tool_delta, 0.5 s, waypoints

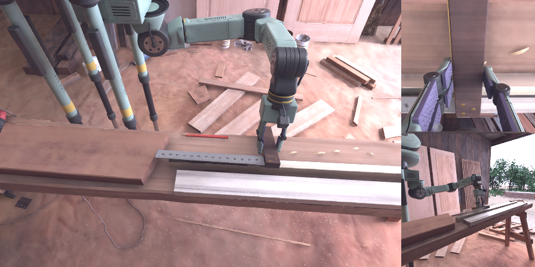R 197 596 424, -2 96 -28, 100 0 -8, 40. Camera 646, 0 79 62, 100 0 0

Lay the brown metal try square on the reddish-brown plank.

R486500451500500500488
